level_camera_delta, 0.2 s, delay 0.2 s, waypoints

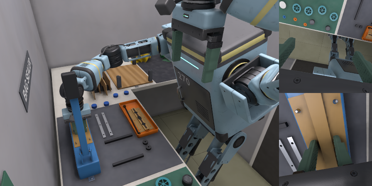R -274 617 687, 0 100 0, -93 0 -38, 31. L 111 185 416, 0 100 0, -37 0 93, 110. Base. Camera 1529, -1 53 85, 100 1 0

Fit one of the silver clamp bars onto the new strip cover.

R501461503500499500497 L500500500 B500501500
